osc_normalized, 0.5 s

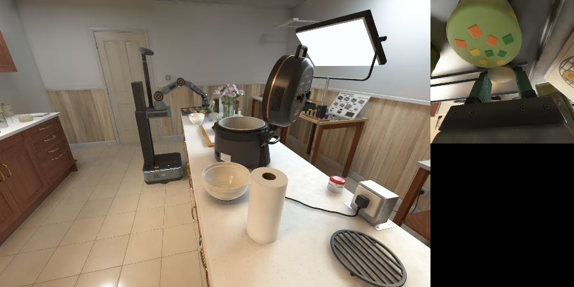R 623 -53 22, -1 -34 -94, 100 -3 0, 46. Base. Camera 204 -2320 545, 21 89 -40, 97 -24 -1

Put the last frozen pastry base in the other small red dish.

[-0.116, -0.139, 0.314, -0.003, 0.004, -0.009, 0.09, 0.000, 0.000, 0.001]
